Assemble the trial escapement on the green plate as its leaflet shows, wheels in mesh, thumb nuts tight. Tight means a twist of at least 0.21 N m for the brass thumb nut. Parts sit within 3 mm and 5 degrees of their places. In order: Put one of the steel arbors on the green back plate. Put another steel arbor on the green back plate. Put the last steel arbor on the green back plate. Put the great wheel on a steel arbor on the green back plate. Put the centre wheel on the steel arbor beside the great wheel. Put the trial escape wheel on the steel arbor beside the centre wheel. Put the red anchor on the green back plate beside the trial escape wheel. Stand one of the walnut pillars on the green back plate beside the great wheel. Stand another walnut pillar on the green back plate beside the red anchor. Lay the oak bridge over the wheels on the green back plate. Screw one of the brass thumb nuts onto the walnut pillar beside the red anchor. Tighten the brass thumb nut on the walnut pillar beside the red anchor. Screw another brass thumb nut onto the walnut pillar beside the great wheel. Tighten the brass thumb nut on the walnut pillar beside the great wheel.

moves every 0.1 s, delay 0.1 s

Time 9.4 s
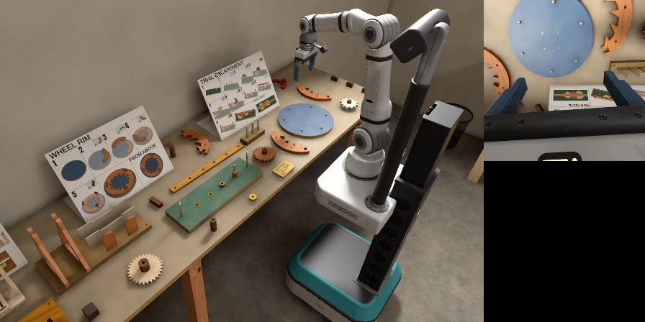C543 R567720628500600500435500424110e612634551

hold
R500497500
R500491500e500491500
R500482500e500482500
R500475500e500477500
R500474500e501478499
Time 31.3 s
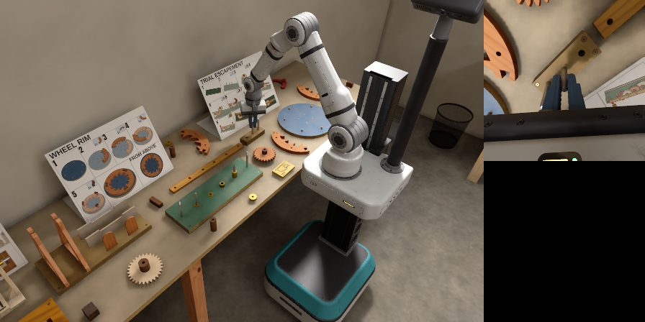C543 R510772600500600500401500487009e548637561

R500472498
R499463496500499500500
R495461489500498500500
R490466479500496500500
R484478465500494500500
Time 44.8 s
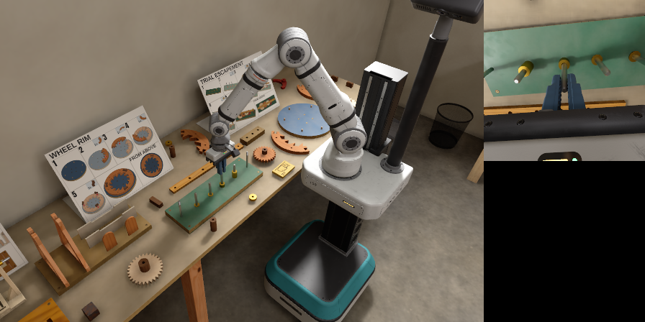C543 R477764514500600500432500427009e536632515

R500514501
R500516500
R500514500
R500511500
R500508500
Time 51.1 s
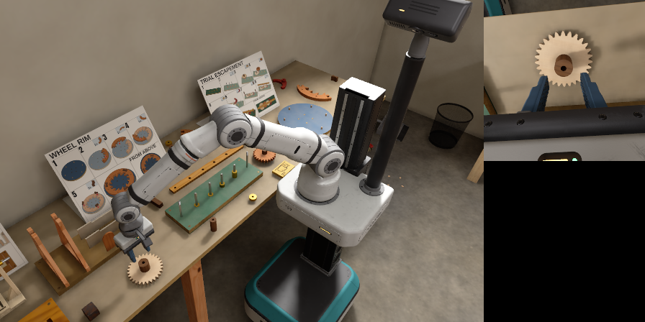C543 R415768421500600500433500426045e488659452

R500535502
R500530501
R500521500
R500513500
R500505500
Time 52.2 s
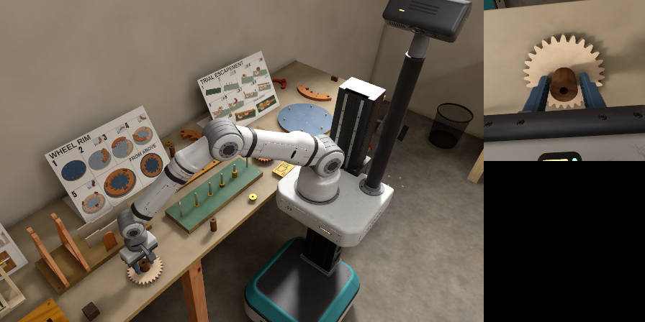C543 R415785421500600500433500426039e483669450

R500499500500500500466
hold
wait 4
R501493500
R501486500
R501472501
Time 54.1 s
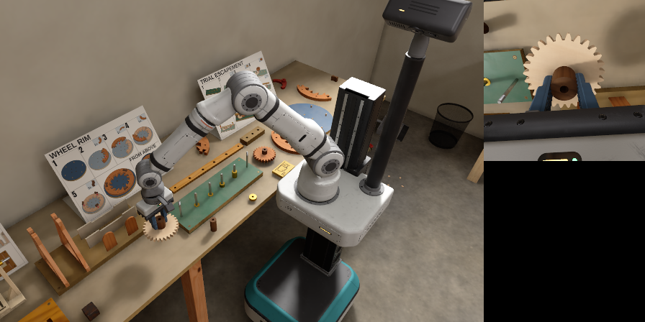C543 R428756445500600500434500425031e501640467

R526486547501498500500
R526487546
R526488546
R525489545500499500500
R524493543
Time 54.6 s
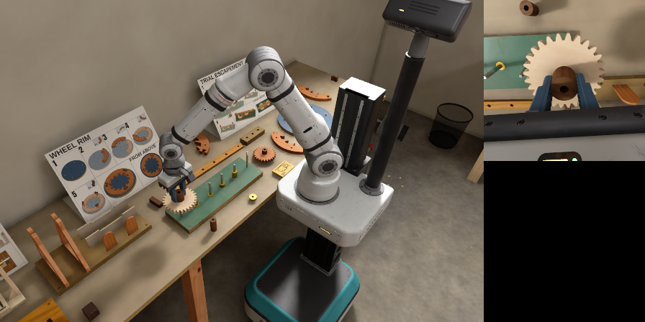C543 R443749471499600500436500424031e513629479

R521504537501499499500
R516515528501499499500
R509522517
R505523509500499500500
R502518504
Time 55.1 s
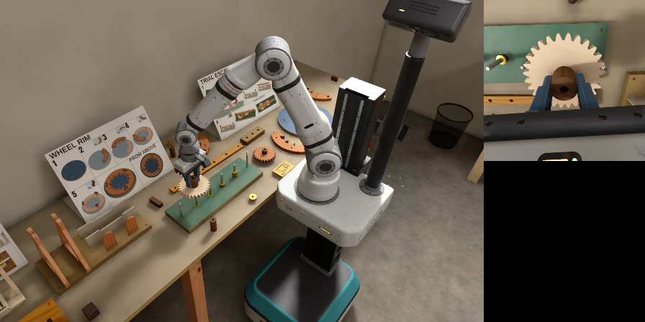C543 R453753488500600500437500422031e517626487

R501512501
R500506500
hold
hold
hold
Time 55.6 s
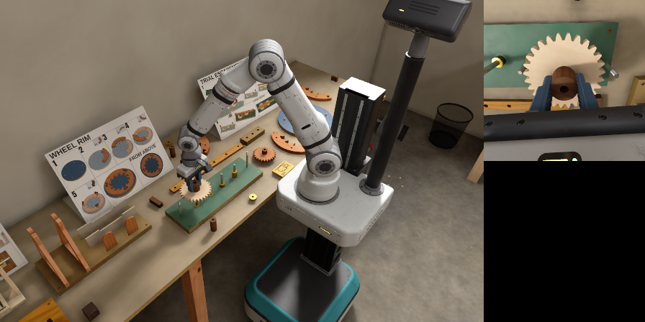C543 R453759489500600500438500422031e514628487

hold
R499502501500503500500
R498506501500505500500
R498508501500504500500
R499508500500502500500
R500509500
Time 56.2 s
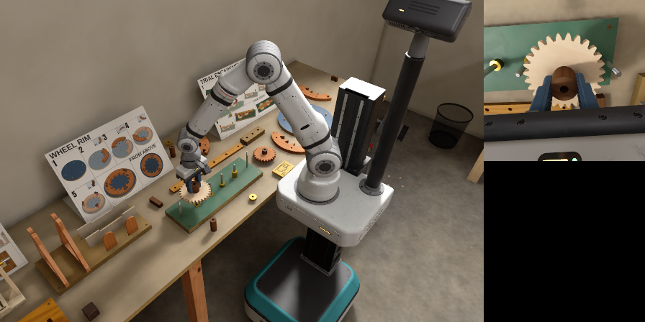C543 R453761489500600500434500425031e512629487

R501513500500501500500
R500517500500502500500
R500520500500503500500
R500521500500503500500
R500521500500502500500
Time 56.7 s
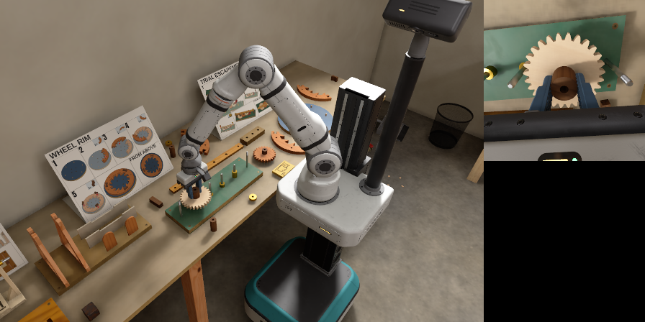C543 R453769489500600500431500427031e506633488

R500518500500502500500
R500514500
R500510500
R500506500
R500503500
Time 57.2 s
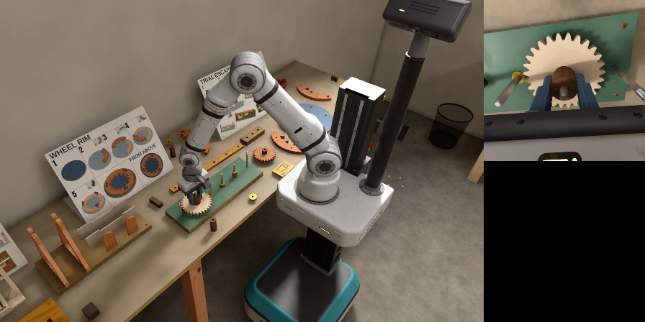C543 R453777489500600500430500429031e500638488

hold
hold
R500500500500500500514
hold
hold
hold
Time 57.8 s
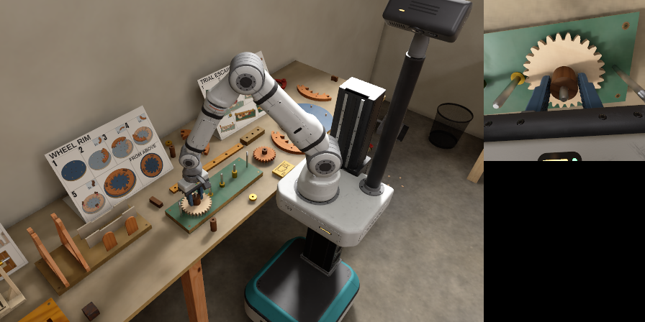C543 R453778489500600500430500429043e500638488

hold
hold
R500493500
R500485500
R501473500
R501465501
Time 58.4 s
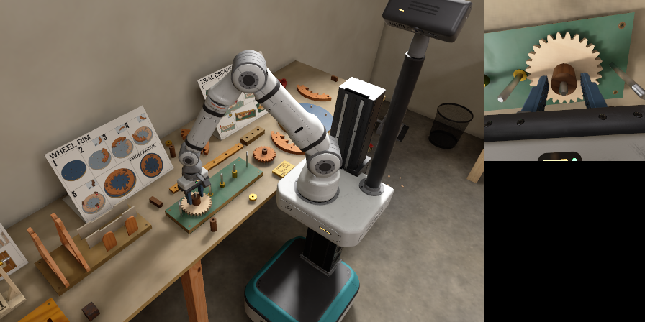C543 R453774489500600500430500429045e502637488

R503465504500501500500
R507472508500503500500
R517483518500505500500
R526492528500507500500
R534496537500510500500
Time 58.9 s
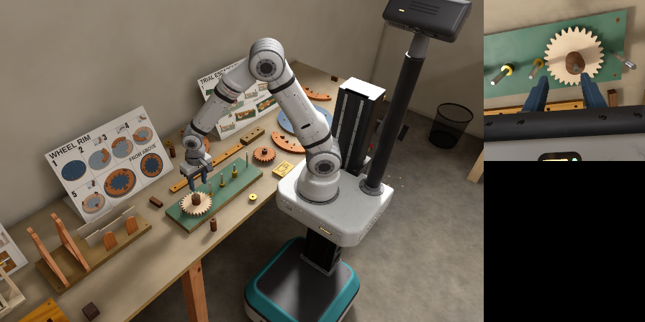C543 R456760493500600500427500432045e514628489

R538497541500511500500
R539497542500511500500
R540497542500511500500
R539497543501512499500
R540497543501512499500
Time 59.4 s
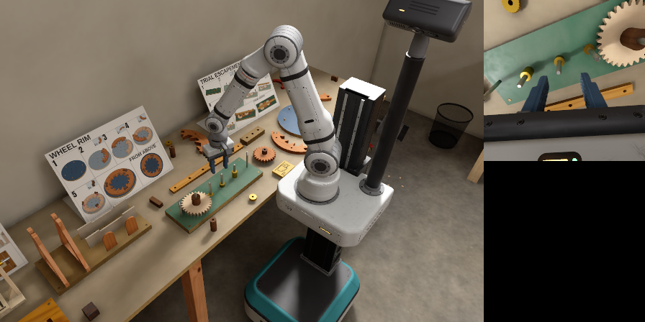C543 R477758515499600499414499448045e526623498

R539497543501511499500
R539496543500511500500
R539496543500511500500
R540497543501512500500
R540497543501511499500
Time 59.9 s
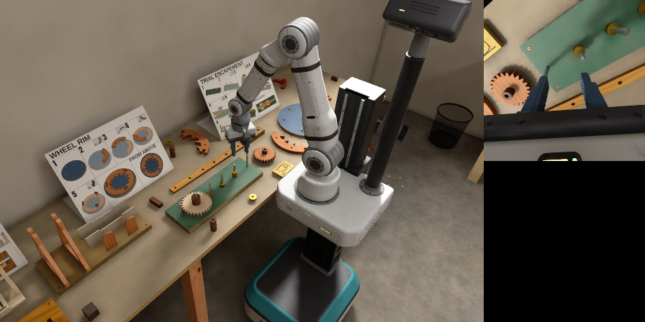C543 R497757537499600499406499467045e537620506

R539497543501511499500
R539500543501512499500
R538505541500513499500
R532515535500513499500
R524526528501513499500
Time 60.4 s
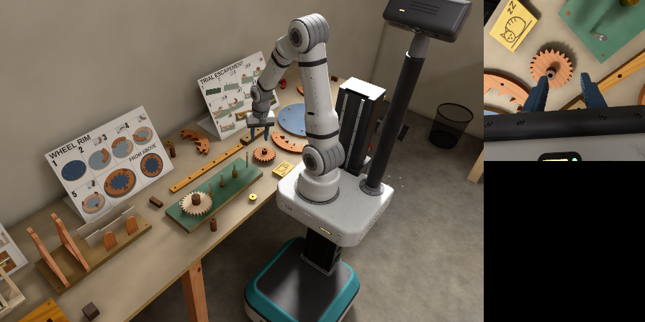C543 R517757559499600499401499488045e545620514

R514531518501511500500
R507529509501508500500
R503521503500505500500
R501513501500503499500
R500506501
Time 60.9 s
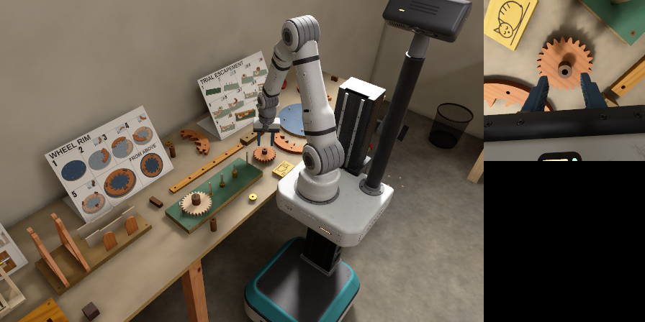C543 R523770565500600500400500504045e542627529

hold
hold
hold
R499505499500500501491
R499512498500501501490
R499519498
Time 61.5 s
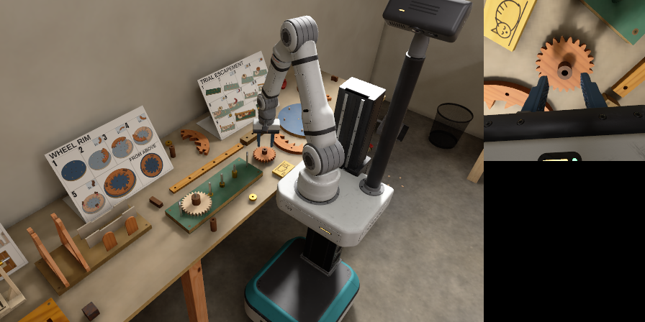C543 R523772565500600500400500504045e541628531

R499522499
R499518500
R500511500
R500505500
hold
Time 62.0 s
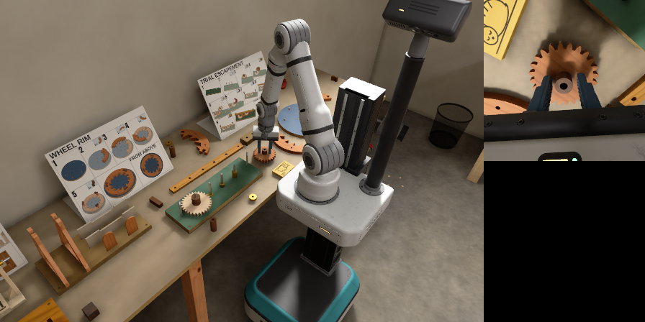C543 R522781564500600500400500505035e537634538

hold
R500500500500500500465
hold
hold
hold
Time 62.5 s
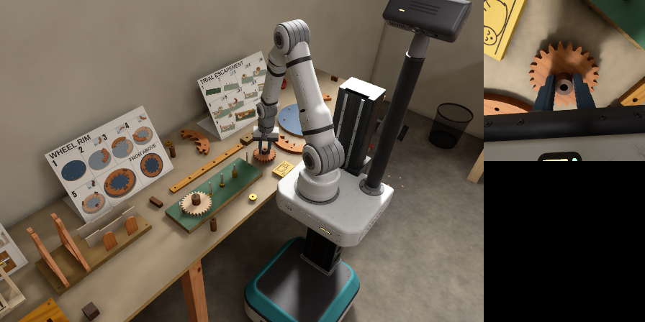C543 R522781564499600500400499505025e537634538

hold
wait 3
R500493500
R500485500
R500471499
R499460498
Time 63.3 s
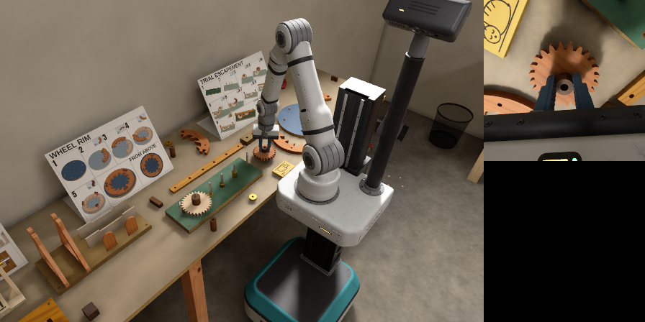C543 R522779565499600500400499505023e538632536

R496451494
R491449489
R482454480
R474463472500501500500
R468476465500502500500
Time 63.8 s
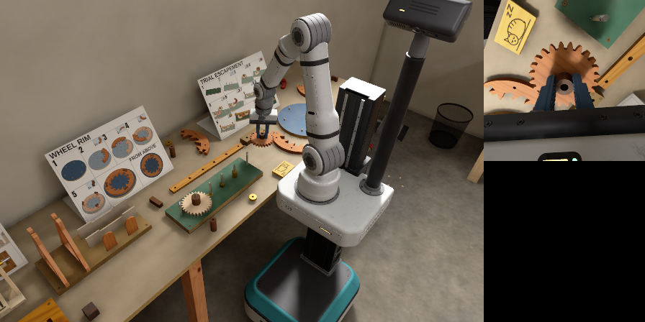C543 R517754558500600500400500505023e547620515

R464487461499502500500
R462496459499502500500
R462501458499502500500
R462503458500502501500
R462503458500502501500
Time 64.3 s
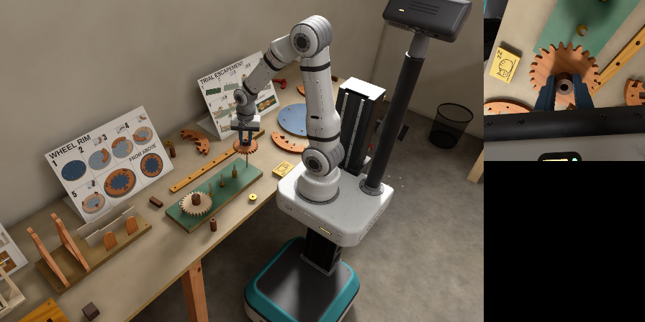C543 R500749540500600500400500508023e545617502

R461503458499502500500
R461504458499502500500
R461504458499502501500
R462503459499502501500
R465502462499502500500
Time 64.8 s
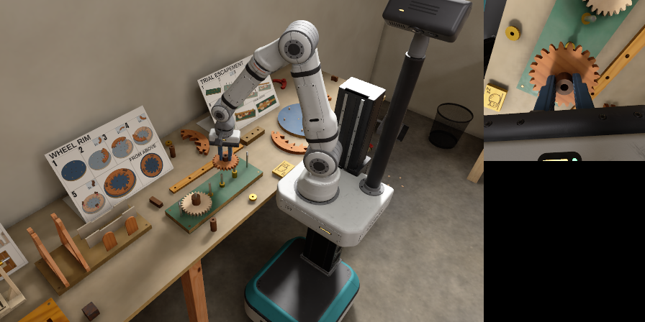C543 R479750517500600501401500512023e536619497

R468504466500502500500
R475508473
R483511481499501501500
R491512490
R496510497
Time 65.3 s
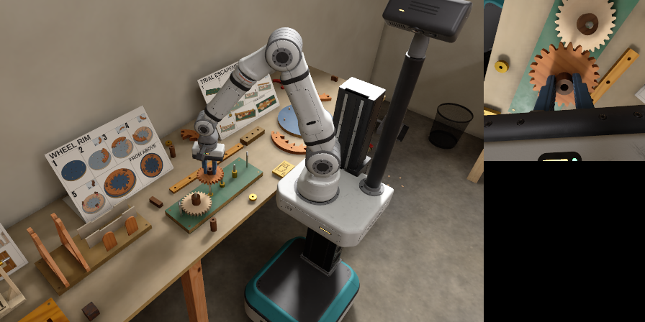C543 R467753503500600501401500515023e526622493

R499506500500500500500
hold
hold
hold
R500503500
R499506500
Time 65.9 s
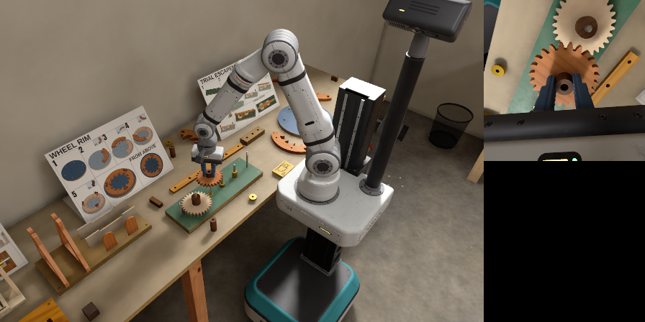C543 R466756502500600500401500515023e523624493

R500508500
R500508501
R500509501
R500512501
R500516500499500501500
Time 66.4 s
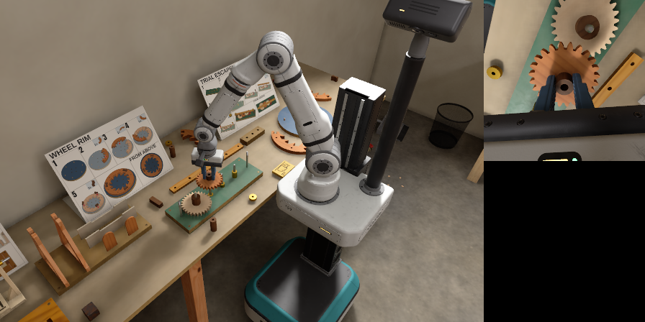C543 R466760503500600500401500515023e520625493

R501519500
R501520501499500501500
R501519501
R500515500
R500510500
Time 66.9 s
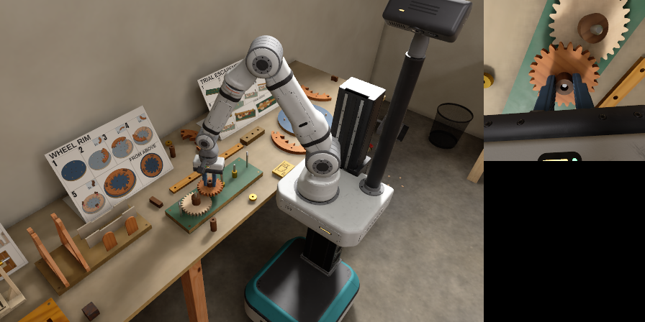C543 R466769503499600499401499515023e513629495

R500507500
R500505500
R500503500
hold
hold
